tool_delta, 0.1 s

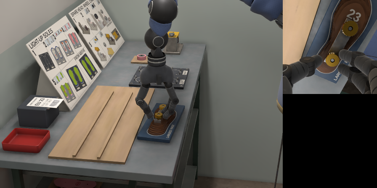R 36 714 1448, 0 100 0, 99 0 14, 30, tips 0 -26 176, 15 26 178, -15 27 178. Camera 789, -1 41 91, 100 3 0

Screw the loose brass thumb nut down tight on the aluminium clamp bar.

R501501500500500496501t500500500i500500501m500499501
